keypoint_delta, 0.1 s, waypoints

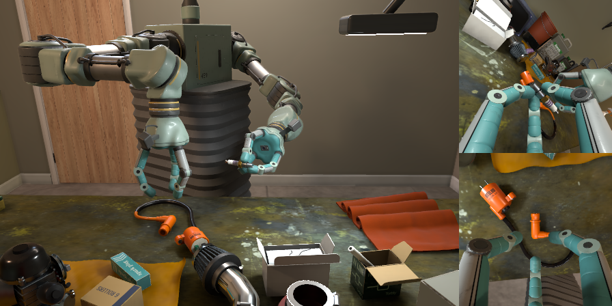R -135 293 645, -2 99 -13, -75 7 65, 45, tips 0 -31 147, 27 15 146, -26 15 147. L 33 267 695, -48 17 -86, -22 -97 -7, 7, tips 0 19 146, 7 -5 143, -5 -5 144. Camera 1240, -1 32 95, 100 2 0

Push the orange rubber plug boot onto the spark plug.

R500550500504501497497501504t500500500i500500500m500500500 L500500499502508501499494500t499477487i494509496m512519487
